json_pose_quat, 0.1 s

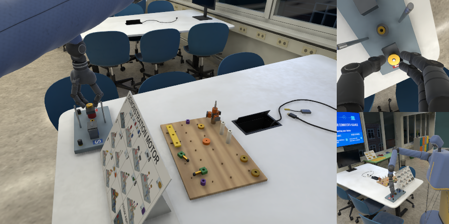R 705 69 100, 1 1 -100, -36 93 0, 31, tips 0 -27 177, 15 26 178, -15 26 178. Base. Camera 123 -710 650, 71 43 -56, 51 -86 -1
{"arm": {"position": [0.705, 0.069, 0.100], "rotation": [0.003, -0.181, 0.984, 0.003], "gripper": 0.031, "thumb": [0.000, -0.027, 0.177], "index": [0.015, 0.026, 0.178], "middle": [-0.015, 0.026, 0.178]}, "base": [0.000, 0.000, 0.000]}

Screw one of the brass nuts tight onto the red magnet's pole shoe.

{"arm": {"position": [0.706, 0.069, 0.100], "rotation": [0.002, -0.376, 0.926, 0.000]}}
